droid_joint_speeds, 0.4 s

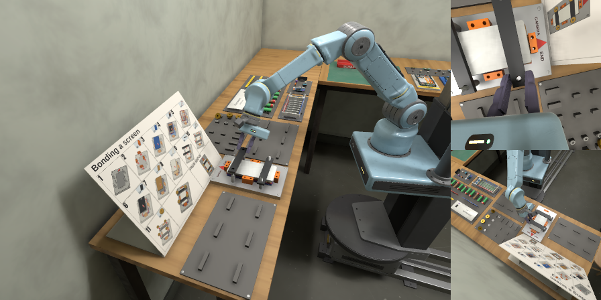R joints -21 42 -4 83 28 43 77, 669 271 75, 27 45 -85, 96 -19 21, 24. Torso joints 425. Base. Camera 582 1012 619, 15 -79 -60, -99 -17 -3

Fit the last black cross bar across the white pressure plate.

[0.02, 0.02, 0.03, 0.03, 0.04, -0.06, -0.03, 0.79, 0.000, 0.000, 0.000, 0.000]
